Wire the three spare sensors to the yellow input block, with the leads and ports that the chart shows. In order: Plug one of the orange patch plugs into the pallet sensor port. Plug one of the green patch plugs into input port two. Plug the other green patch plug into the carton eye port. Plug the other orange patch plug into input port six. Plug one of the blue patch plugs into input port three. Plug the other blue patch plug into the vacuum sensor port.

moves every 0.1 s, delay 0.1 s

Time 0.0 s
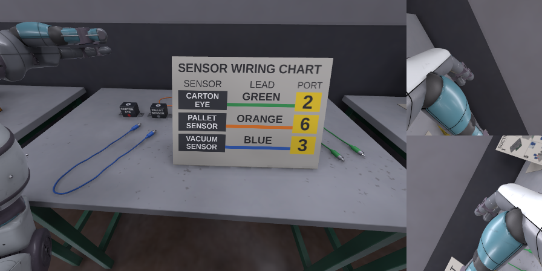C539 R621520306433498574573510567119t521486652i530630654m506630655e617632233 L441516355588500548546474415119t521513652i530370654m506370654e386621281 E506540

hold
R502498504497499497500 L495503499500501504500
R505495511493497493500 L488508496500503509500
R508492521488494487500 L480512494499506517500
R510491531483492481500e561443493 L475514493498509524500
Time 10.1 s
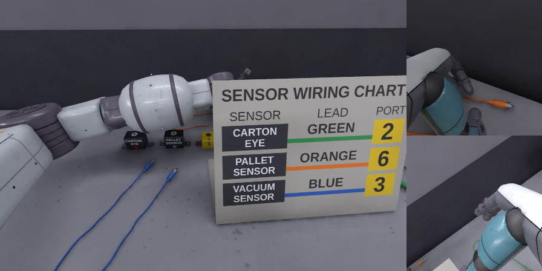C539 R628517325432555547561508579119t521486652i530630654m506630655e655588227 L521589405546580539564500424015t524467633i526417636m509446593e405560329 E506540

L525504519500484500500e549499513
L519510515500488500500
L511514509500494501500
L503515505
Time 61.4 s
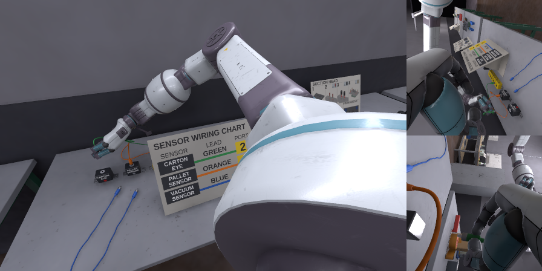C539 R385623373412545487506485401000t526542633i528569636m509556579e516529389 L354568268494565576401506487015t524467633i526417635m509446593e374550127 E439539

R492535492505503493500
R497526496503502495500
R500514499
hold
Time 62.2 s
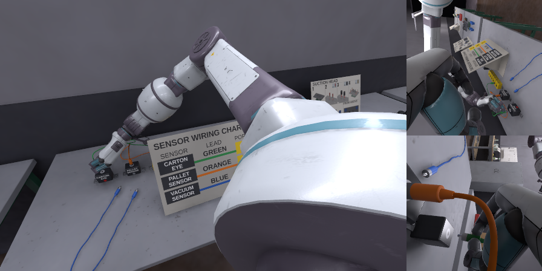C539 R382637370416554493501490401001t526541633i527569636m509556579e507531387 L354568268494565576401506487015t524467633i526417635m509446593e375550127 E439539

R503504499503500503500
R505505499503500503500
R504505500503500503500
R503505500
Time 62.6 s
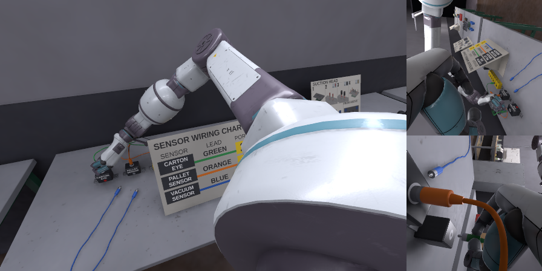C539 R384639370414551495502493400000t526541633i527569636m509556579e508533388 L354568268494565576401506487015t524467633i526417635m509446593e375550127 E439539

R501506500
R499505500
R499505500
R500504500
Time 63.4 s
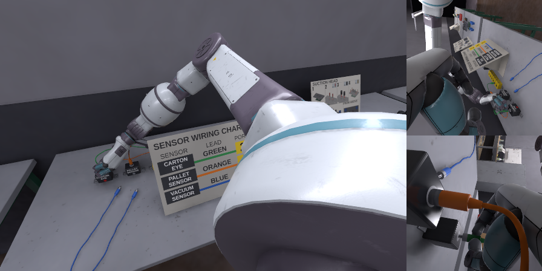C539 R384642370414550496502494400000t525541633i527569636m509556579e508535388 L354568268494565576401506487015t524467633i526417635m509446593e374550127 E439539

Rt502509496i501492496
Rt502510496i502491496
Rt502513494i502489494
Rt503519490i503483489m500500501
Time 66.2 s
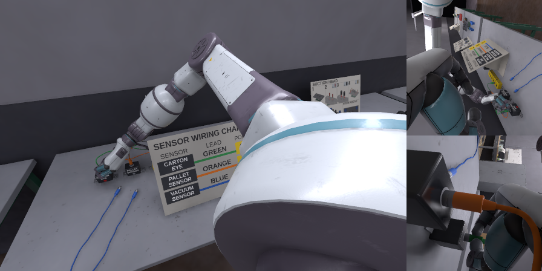C539 R384645370414550496502494400000t523542633i527568637m509556579e506535387 L353568268494565576401506487015t524467633i526417635m509446593e375550127 E439539

R500501499t503516492i504484490
Rt501506498i501494497
Rt500499500i500501500
hold
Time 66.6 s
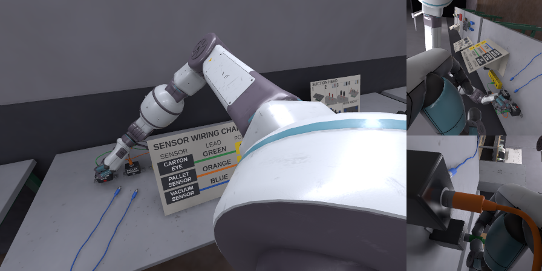C539 R384645370414550496502494400000t522542633i527568637m509556579e505535387 L353568268494565576401506487015t524467633i526417635m509446593e374550127 E439539

R500501500t501499500i500501500
Rt501499500i500501500
Rt500497500i499503500
Rt501493500i499509499m500499504
Rt501490501i499511498m500500507
Rt501495500i499507499m500501509
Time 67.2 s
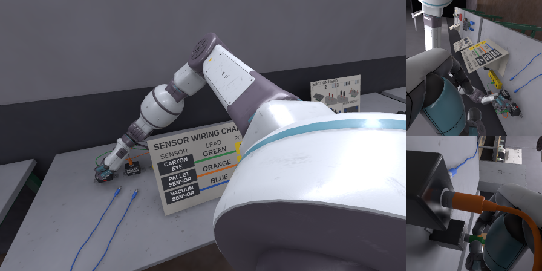C539 R384645370414550496502494400008t523536633i526575636m509555581e505535387 L353568268494565576401506487015t524467633i526417635m509446593e375550127 E439539

Rt501500500m500500508
Rt501504499m499499506
Rt500504500i500499500m499499505
Rt500503500
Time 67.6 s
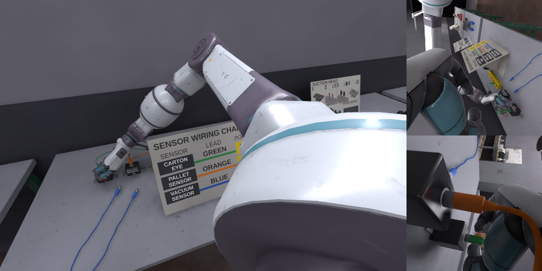C539 R384645370414550496502494400013t524534633i526580636m509555590e505535387 L353568268494565576401506487015t524467633i526417635m509446593e374550127 E439539

R500499500t500498500i500503500m500500502
R503493500
R505485501
R508476501
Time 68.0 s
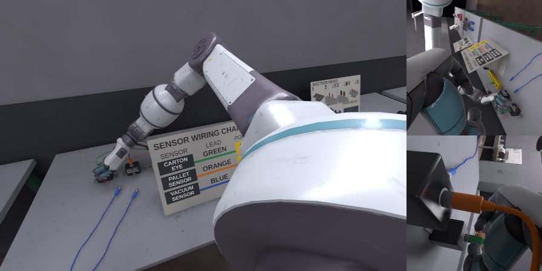C539 R384644370414550496502494400013t524535633i526582636m508554593e506534387 L353568268494565576401506487015t524467633i526417635m509446593e375550127 E439539

R510470502
R511460503498501500500
R510452505497502499500
R507446508495503499500
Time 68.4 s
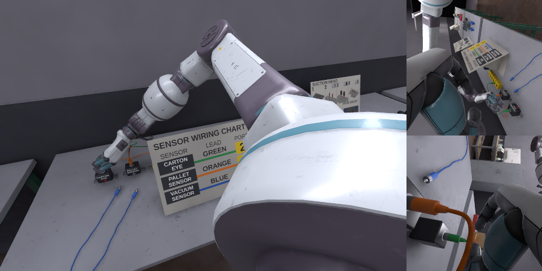C539 R388632371414550496501494400015t524534633i526583636m508554593e514526388 L353568268494565576401506487015t524467633i526417635m509446593e375550127 E439539

R504444509494505498500
R504449512493508496500
R505455514493510495500
R504466513496507496500
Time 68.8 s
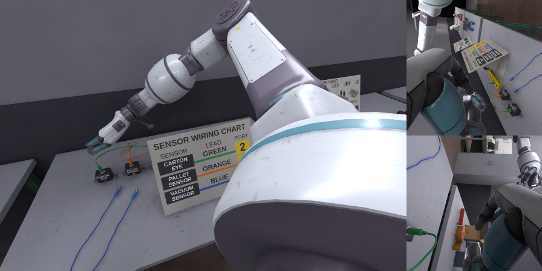C539 R390610375415552499493486401015t524534633i526583636m508554593e524514387 L353568268494565576401506487015t524467633i526417635m509446593e374550127 E439539

R502474510
R500487505500501500500
R499496502
hold
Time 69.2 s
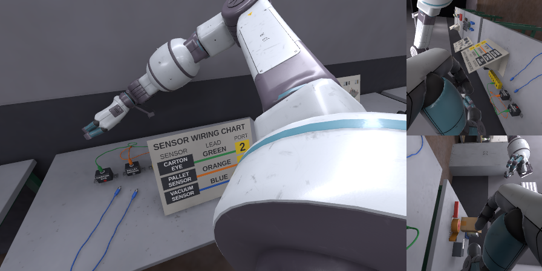C539 R391599379417555502486483402015t524534633i526583636m508554593e529507386 L353568268494565576401506487015t524467633i526417635m509446593e374550127 E439539

R500499500500500500500
hold
B500500499
B501500494
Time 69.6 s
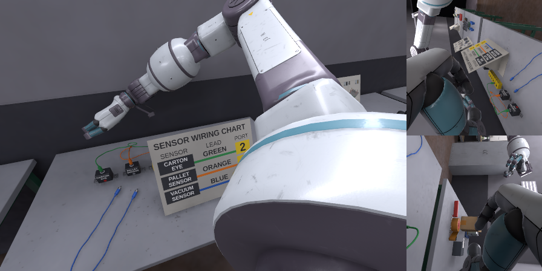C539 R392599379417555503486483403015t524534633i526583636m508554593e529507386 L353568268494565576401506487015t524467633i526417635m509446593e375550127 E439539

R499501500 B503501485
B505502473
B507503462
B509504452
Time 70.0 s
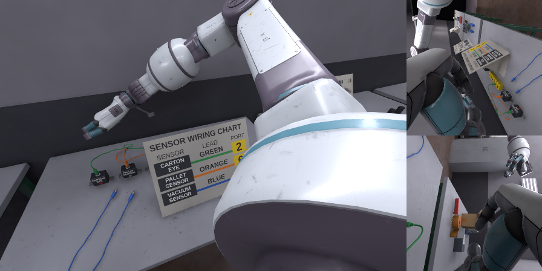C538 R391599379417555503486483402015t524534633i526583636m508554593e529507386 L353568268494565576401506487015t524467633i526417635m509446593e374550127 E439539

B510505443
B512505434
B513505428
B514505423
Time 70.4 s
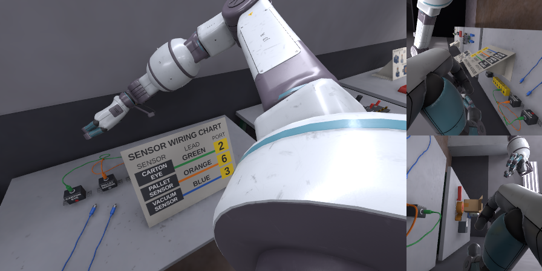C538 R391599379417555503486483402015t524534633i526583636m508554593e529507386 L353568268494565576401506487015t524467633i526417635m509446593e375550127 E439539

B514505419
B515506416
B515506416
B515506417
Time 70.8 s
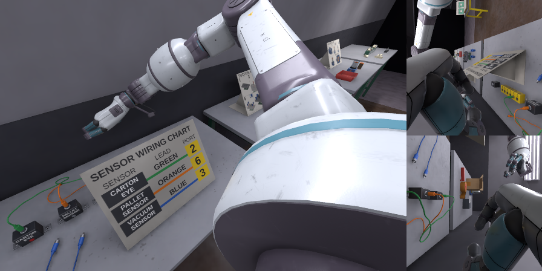C539 R391599379417555502486483403015t524534633i526583636m508554593e533507385 L353568268494565576401506487015t524467633i526417635m509446593e371550131 E439539

B515505420
B514505424
B513505430
B511505437
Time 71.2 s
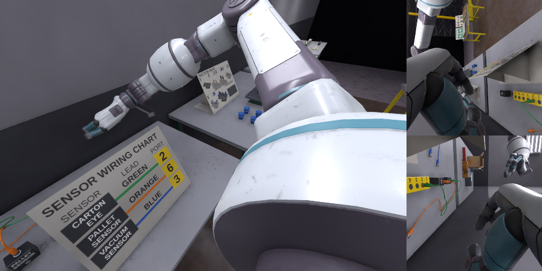C539 R391599379417555502486483402015t524534633i526583636m508554593e529508386 L353569268494565576401506487015t524467633i526417635m509446593e375550127 E439539

B510504446
B508503455
B506502466
B504502477
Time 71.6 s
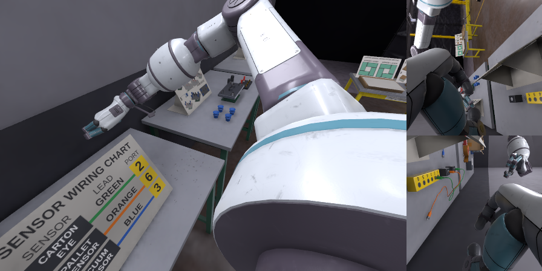C539 R391599379417555502486483402015t524534633i526583636m508554593e529508386 L353568268494565576401506487015t524467633i526417635m509446593e374550127 E439539

B502501489
hold
hold
hold
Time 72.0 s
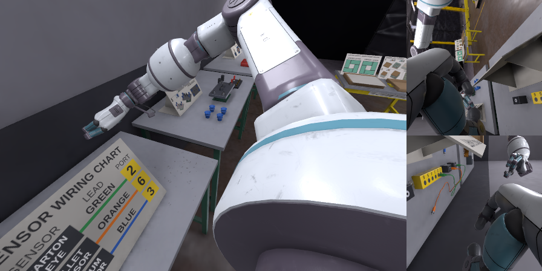C539 R391599379417555502486483403015t524534633i526583636m508554593e529508386 L353569268494565576401506487015t524467633i526417635m509446593e375550127 E439539

hold
hold
E503500
E518500
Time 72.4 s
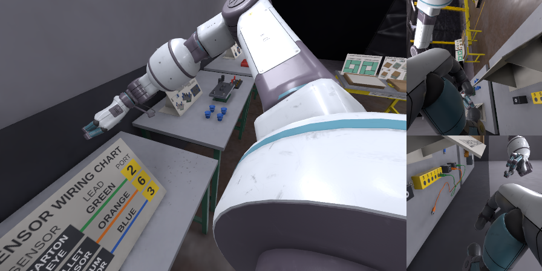C539 R391599379417555503486483402015t524534633i526583636m508554593e529507386 L353568268494565576401506487015t524467633i526417635m509446593e374550127 E439539

E545501
E579502
E612503
E638504
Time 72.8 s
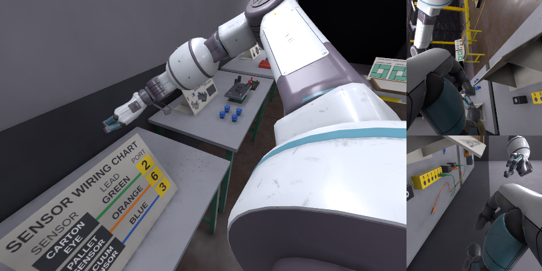C539 R413599392418555514472483405015t524534633i526583636m508554593e550507380 L360568288504565576400506501015t524467633i526417635m509446593e361550145 E447539

E654505
E661505
E656505
E641504
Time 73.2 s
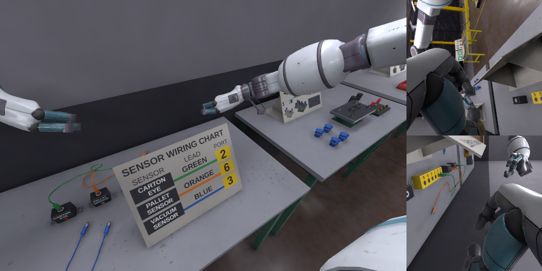C540 R519599412440555558424483437015t524534633i526583636m508554593e625507325 L416568356546565560418506557015t524467633i526417635m509446593e337549237 E481540

E616503
E584502
hold
hold
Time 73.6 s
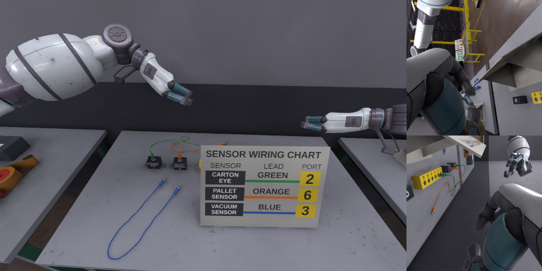C541 R608598377478555580403483485015t524534633i526583636m508554593e655507248 L491568380571565529458506591015t524467633i526417635m509446593e362549318 E512541

hold
hold
hold
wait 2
L502501502495496498500
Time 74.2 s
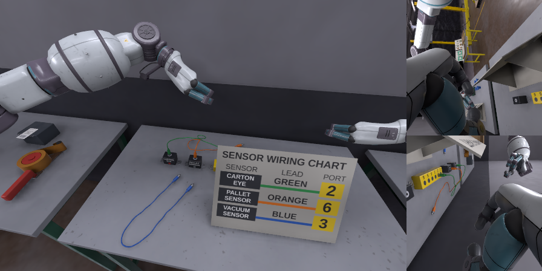C541 R619598368484555582402483492015t524534633i526583636m508554593e656507235 L502568380573565523465506594015t524467633i526417635m509446593e370549329 E516541

L504502504490491495500
L507506508483486492500
L511509511479483491500
L514514514475481491500
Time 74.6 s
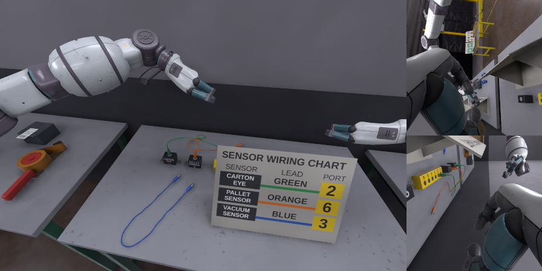C541 R619598368484555582402483492015t524534633i526583636m508554593e656507235 L504569382574564523456520587015t524467633i526417635m509446593e369552328 E516541

L516516515474480491500
L516519517473479491500
L516521518473479492500
L515523518473479494500
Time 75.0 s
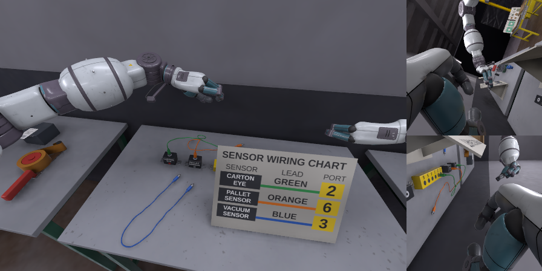C541 R619598368484555582402483492015t524534633i526583636m508554593e656507235 L510575388575563520439553559015t524467633i526417635m509446593e368559326 E516541

L515525518473479495500
L514527517473478497500
L514530517473478498500
L514531516473478498500
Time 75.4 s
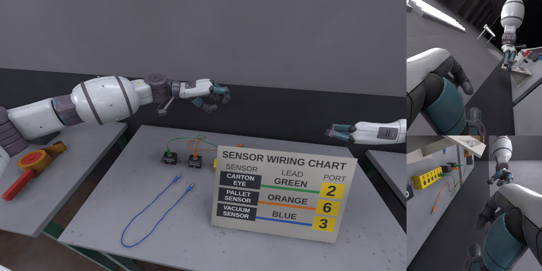C541 R619598368484555582402483492015t524534633i526583636m508554593e656507235 L517587396573567516432573508015t524467633i526417635m509446593e370564326 E516541

L514534516473477499500
L513536515474476500500
L512538515475476501500
L512542513475476501500
